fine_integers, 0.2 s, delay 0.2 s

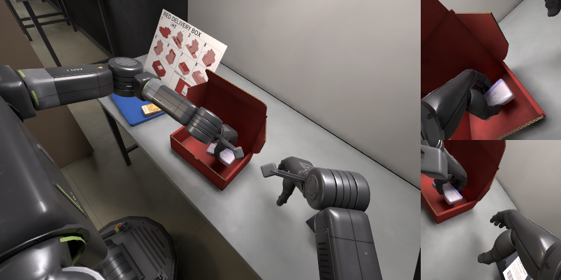R 475 -294 163, -1 0 -100, 87 49 0, 84, tips 15 -3 124, 21 96 125, 4 96 125, -12 96 121, -28 97 106. L 481 -84 85, 0 1 -100, -100 -4 0, 39, tips 15 -18 125, 21 -73 125, 4 -71 126, -13 -67 122, -27 -68 109. Base. Camera 130 -290 635, 50 38 -78, 71 -70 11
47461,-29367,16273,-15906,-27040,48,8410,1475,-269,12428,2122,9645,12517,413,9636,12532,-1223,9648,12138,-2787,9697,10618,48093,-8390,8529,-22670,21690,108,3881,1517,-1788,12470,2061,-7264,12500,361,-7075,12557,-1298,-6664,12203,-2706,-6765,10914,0,0,0

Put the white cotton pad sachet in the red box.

47474,-29272,16311,-15911,-27056,63,8396,1507,-205,12428,2119,9651,12517,391,9548,12541,-1218,9666,12137,-2756,9712,10641,49061,-8591,2723,-22640,21729,10,3545,1536,-2065,12410,2063,-7214,12531,366,-7030,12456,-1289,-6554,12180,-2713,-6828,10912,5,1,3
